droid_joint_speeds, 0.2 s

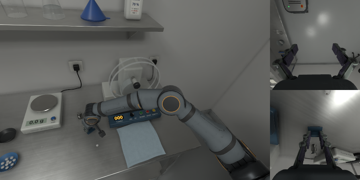R joints -51 136 65 134 -47 52, 560 -598 31, 14 -27 -95, 88 47 0, 27. L joints 4 146 110 145 -78 11, 402 336 252, 0 0 -100, 0 100 0, 106. Torso joints 656. Camera 519 -173 721, -31 -66 -68, -94 31 12

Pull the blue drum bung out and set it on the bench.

[0.00, 0.00, 0.00, 0.01, 0.00, 0.00, 1.00, 0.00, 0.00, 0.00, 0.00, 0.00, 0.00, 0.00, 0.000]
